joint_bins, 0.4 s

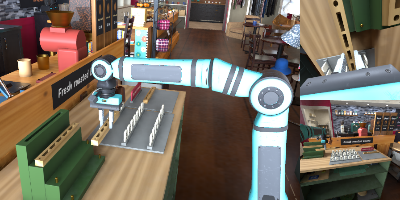R joints -17 3 91 -1 86 83, 665 179 130, 0 -1 -100, 92 40 -1, 25. Base. Camera -20 912 624, 52 -77 -36, -82 -57 5

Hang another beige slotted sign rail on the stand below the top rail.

99 136 117 128 130 157 0 128 128 128
